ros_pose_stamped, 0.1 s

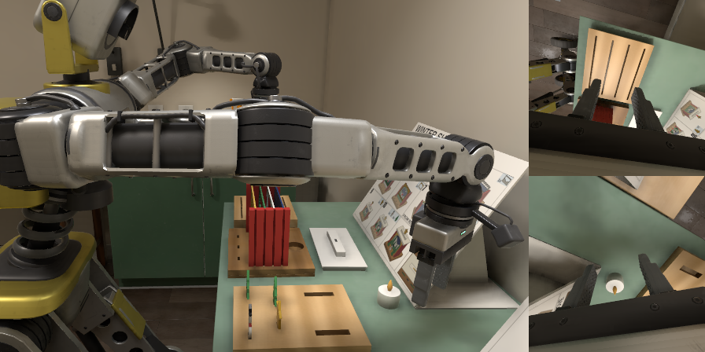R 598 -239 77, -4 5 -100, -82 -58 0, 60. L 410 284 190, 0 1 -100, 100 -6 0, 45. Base. Camera 260 -723 409, 14 95 -29, 99 -14 2
right_pose: {position: {x: 0.5976, y: -0.2393, z: 0.0768}, orientation: {x: -0.887, y: 0.460, z: 0.029, w: 0.015}}
right_gripper: {position: 0.0604}
left_pose: {position: {x: 0.4095, y: 0.2837, z: 0.1898}, orientation: {x: -0.728, y: -0.685, z: -0.002, w: 0.002}}
left_gripper: {position: 0.0448}
base: {forward: 0.0000, left: 0.0000, turn_left: 0.000}

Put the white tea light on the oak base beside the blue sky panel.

right_pose: {position: {x: 0.5921, y: -0.2235, z: 0.0789}, orientation: {x: -0.921, y: 0.389, z: 0.033, w: 0.014}}
right_gripper: {position: 0.0599}
left_pose: {position: {x: 0.4094, y: 0.2835, z: 0.1898}, orientation: {x: -0.728, y: -0.685, z: -0.002, w: 0.002}}
